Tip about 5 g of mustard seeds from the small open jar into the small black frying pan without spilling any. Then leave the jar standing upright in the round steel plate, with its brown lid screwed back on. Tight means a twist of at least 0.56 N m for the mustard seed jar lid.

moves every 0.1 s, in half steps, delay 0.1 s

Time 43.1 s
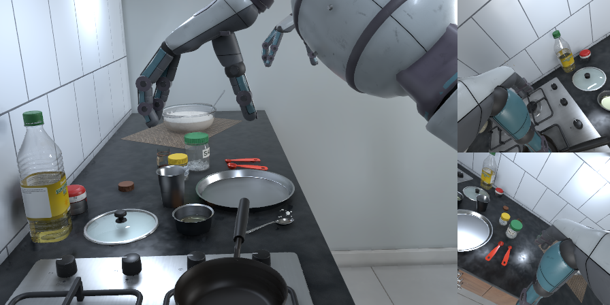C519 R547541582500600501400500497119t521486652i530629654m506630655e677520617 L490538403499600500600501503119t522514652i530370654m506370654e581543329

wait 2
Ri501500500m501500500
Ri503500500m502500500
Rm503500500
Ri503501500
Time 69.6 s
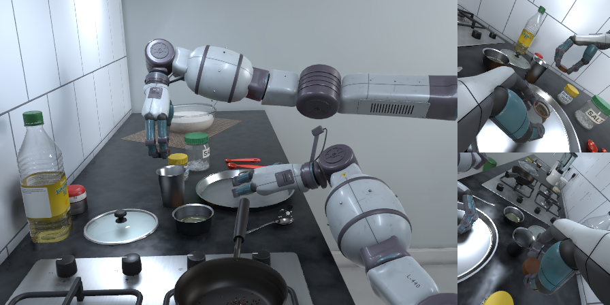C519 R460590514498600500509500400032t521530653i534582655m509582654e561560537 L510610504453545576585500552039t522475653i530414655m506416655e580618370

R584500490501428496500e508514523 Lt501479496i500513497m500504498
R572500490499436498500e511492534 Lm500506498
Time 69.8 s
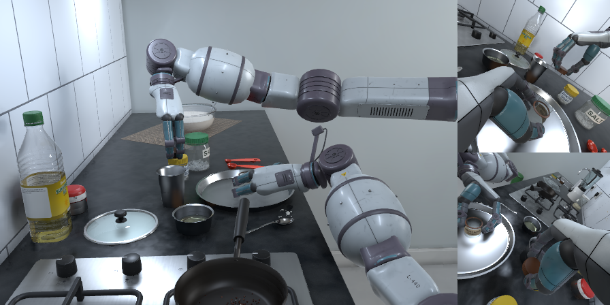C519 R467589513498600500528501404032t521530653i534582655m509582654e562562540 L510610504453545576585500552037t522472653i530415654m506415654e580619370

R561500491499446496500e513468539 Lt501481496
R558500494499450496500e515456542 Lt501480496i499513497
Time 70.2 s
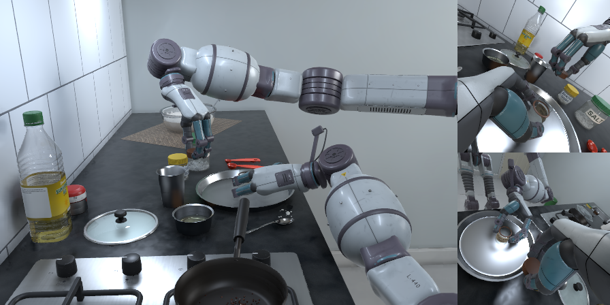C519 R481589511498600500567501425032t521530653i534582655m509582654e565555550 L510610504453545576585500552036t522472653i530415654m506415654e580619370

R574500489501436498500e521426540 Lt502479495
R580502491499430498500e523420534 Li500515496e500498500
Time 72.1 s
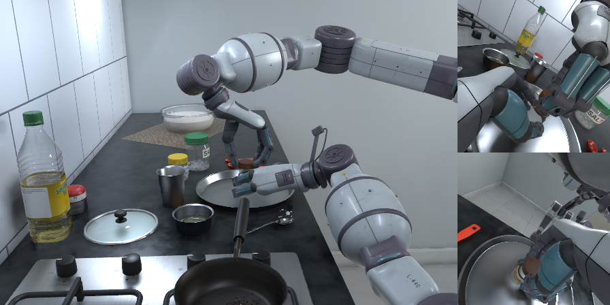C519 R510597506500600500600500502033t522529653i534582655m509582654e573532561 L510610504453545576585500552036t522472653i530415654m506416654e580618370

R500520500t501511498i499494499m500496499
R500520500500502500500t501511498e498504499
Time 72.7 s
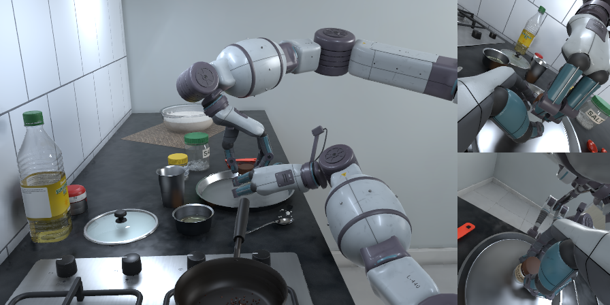C519 R510600506500600501597500477034t521529653i534583655m509582654e575533564 L510610504453545576585500552036t522471653i529415654m506416654e580618370

R499504502498592499500
R499502502498596499500e550502571
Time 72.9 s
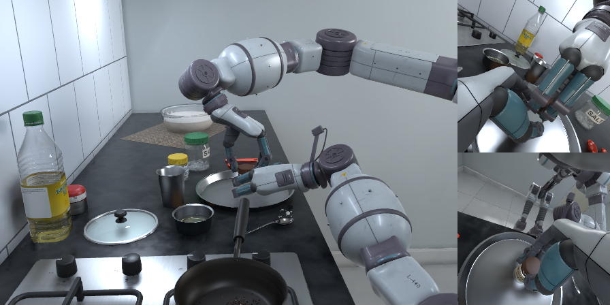C519 R510600506500600501586501448034t521529653i534583655m509582654e579534570 L510610504453545576585500552036t522471653i529415654m506416654e580618370

R500504500498596499500
R499504502498596501500e564494578
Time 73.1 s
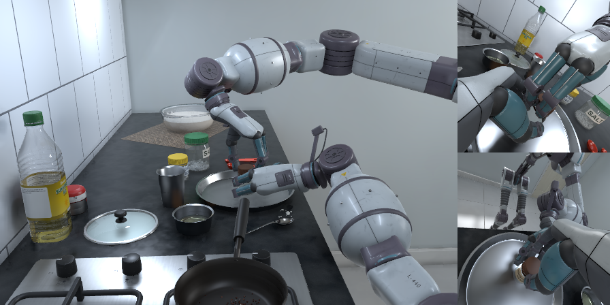C519 R510600506500600501564501423034t521529653i534582655m509582654e584534577 L510610504453545576585500552036t522471653i529415654m506416654e580619370

R499504502496596501500
R499504502496596501500e572486572
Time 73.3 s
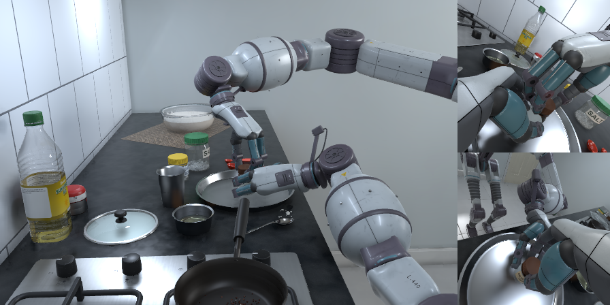C519 R510600506500600501536501407034t521528653i534582655m509582654e590533584 L510610504453545576585500552036t522471653i529415654m506416654e580618370

R499504502498594501500
R500504500498594501500e569474554
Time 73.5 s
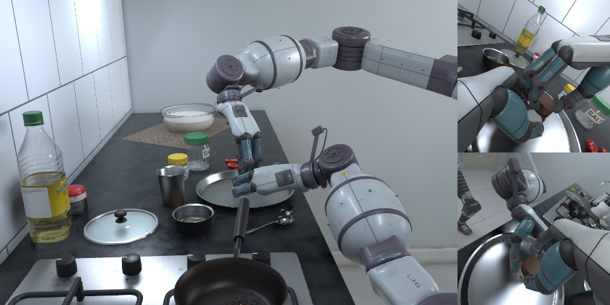C519 R510600506500600501511501401034t521529653i534582655m509582654e597531590 L510610504453545576585500552036t522471653i530415654m506416654e580619370

R500504500498590501500
R499504502498586501500e554456529
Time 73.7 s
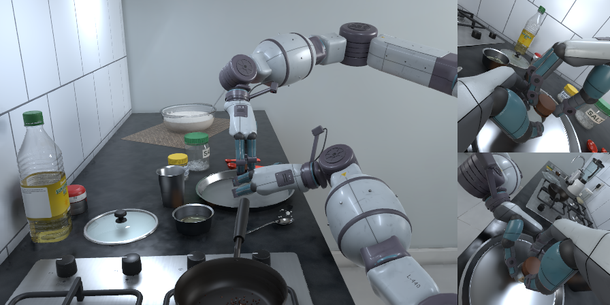C519 R510600506501600501472501404034t521528653i534582655m509582654e604527595 L511610504453545576585500552036t521471653i530415654m506416654e580619370

R499504502497576503500
R499504502497566503500e535438502
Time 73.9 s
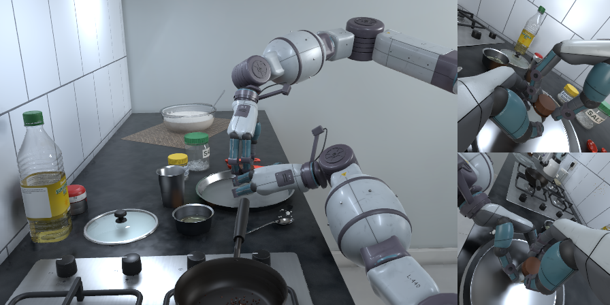C519 R510600506501600501452501412034t521528653i534582655m509582654e608522596 L510610504453545576585500552036t521471653i530415654m506416654e580618370

R500504500499560502500
R498504499500558500500e516452490
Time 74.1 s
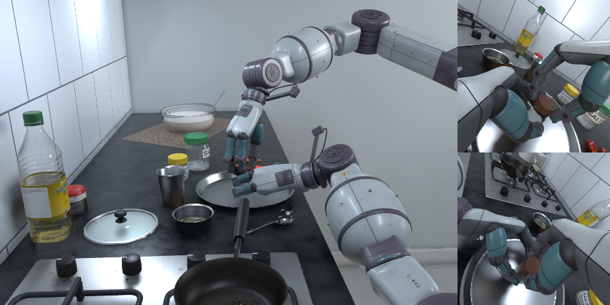C519 R510600506500600500434500424034t521528653i534582655m509582654e610515595 L511610504453545576585500552036t521471653i530415654m506416654e580618370

R500504500499558502500e511482499
R499504502499558502500e505504506
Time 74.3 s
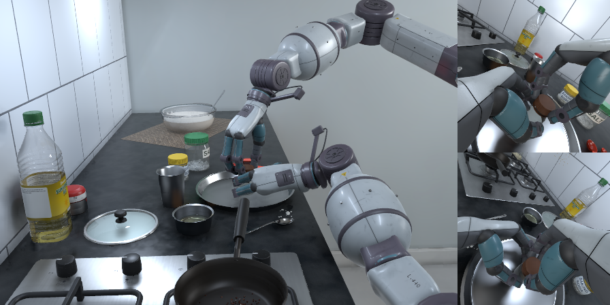C519 R510601506501600500421501439034t520528653i534582655m509582654e612513595 L511610504453545576585500552036t521471653i530415654m506416654e580619370

R499504502499558502500e496518505
R498506499500564500500e486536506
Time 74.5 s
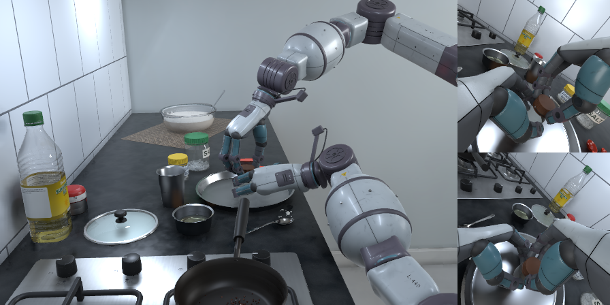C519 R510601506501600499408500461034t520528653i534582655m509582654e611514595 L511610504453545576585501552036t521471653i530415654m506416654e580618370

R498506499502572501500e474548503
R498506501501580502500t503509499e461554492
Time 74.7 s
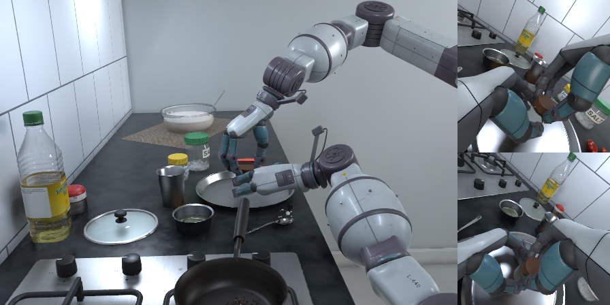C519 R510601506501600499403501477034t520528653i534582655m509582654e609519596 L511610504453545576585500552036t521471653i530415654m506416654e580618370

R499506502501588502500e449544476
R499506502502594501500
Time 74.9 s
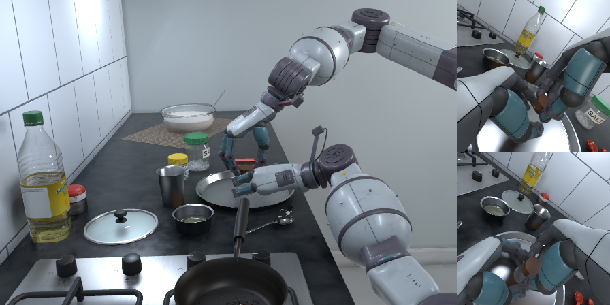C519 R510601506500600499401500513034t521528654i534582655m509582654e605524594 L511610504453545576585500552036t521471653i530415654m506416654e580618370

R498506499502596501500
R499504498502584501500e437476431
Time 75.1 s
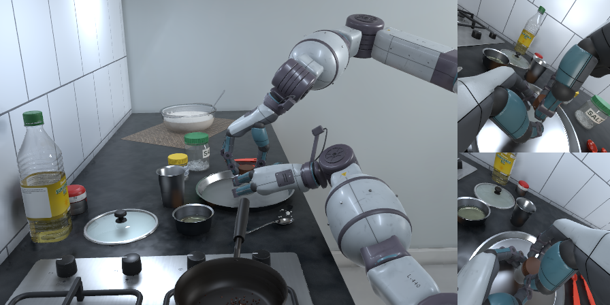C519 R510601507500600499407501537034t521528654i534582655m509582654e598523589 L511610504453545576585500552036t521471653i530415654m506416654e580619370

R501506498502568501500
R500506500502544499500
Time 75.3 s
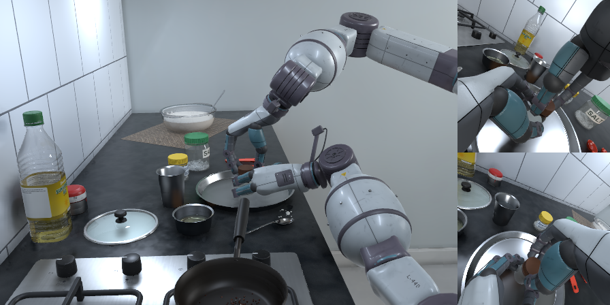C519 R510601506500600498424501566034t520528654i534582655m509582654e594521583 L510610504453545576585500552036t521471653i530415654m506416654e580619370

R500506500504522499500
hold
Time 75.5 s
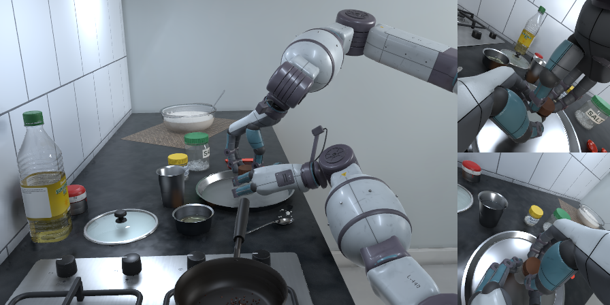C519 R510601506500600499430501572034t520528654i534582655m509582654e591521581 L510610504453545576585500552036t521471653i530415654m506416654e580619370

hold
R500504500500502500500
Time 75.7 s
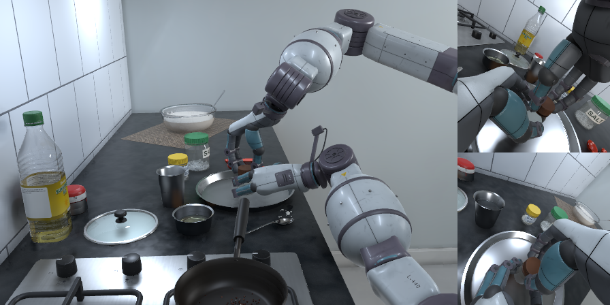C519 R510601506500600500431500573034t520528654i534582655m509582654e591521580 L510610504453545576585500552036t521471653i530415654m506416654e580619370

R499506502500510500500t503515497i499491498m500495499
R500506500500522500500t504524494i498487496m500491497
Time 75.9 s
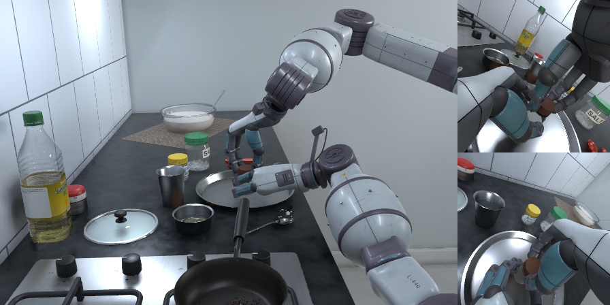C519 R510601506500600499432500573034t520528654i534582655m509582654e591521580 L510610504453545576585500552036t521471653i530415654m506416654e580619370

R498504499501538498500t505528492i498485495m500489496e473492465
R499504498501548498500
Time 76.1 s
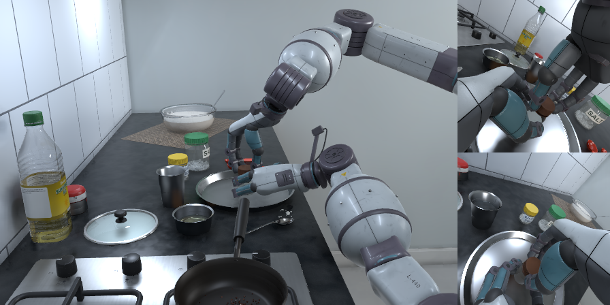C519 R510601507500600499442501582032t520530653i534582655m509582654e589520577 L510610504453545576585500552036t521471653i530415654m506416654e580619370

R499504498502554501500
R500504500502554501500e466500454
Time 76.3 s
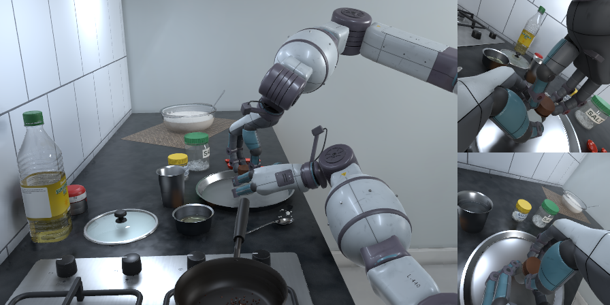C519 R510601507500600499458501591032t521530653i534582655m509582654e585520573 L510610504453545576585500552036t522471653i529414654m506416654e580618370

R498504499501554498500
R498504499501554498500
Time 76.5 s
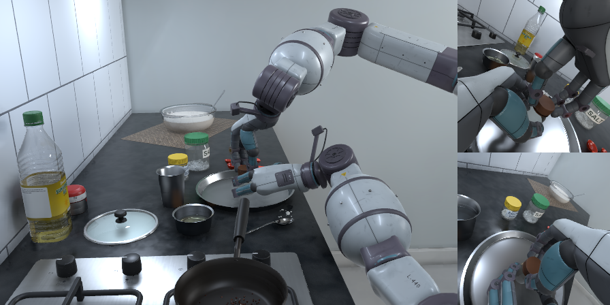C519 R510601507499600499471500596032t519530653i534581655m509582654e582520569 L510610504453545576585500552036t521471653i530414655m506415654e580618370

R498504499501554498500e473496457
R498504499501554498500e479478452
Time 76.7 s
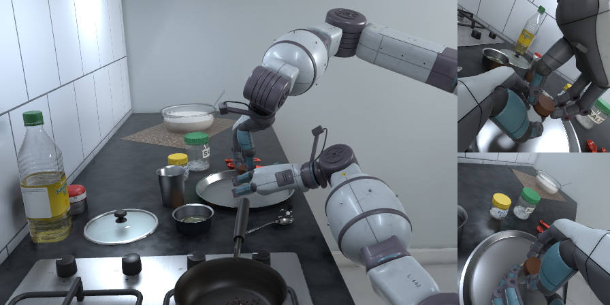C519 R510601507500600499494501600032t516530653i535581654m510584654e580520566 L511610504454545576586500552036t521471653i530414655m506415654e580618370

R498502499501546498500t511526494m499486496
R498502499502536501500t514526494
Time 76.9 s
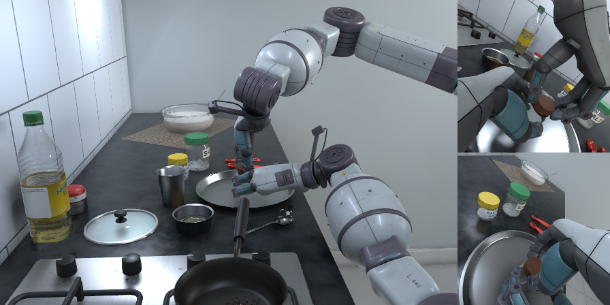C519 R510601507500600499510501600032t514530652i535580654m510584654e578518562 L511610504454545576586500552036t520470652i530414655m506414655e580618369

R498504501500522500500 Lt505477495i500519495m500510497
Rt516527493
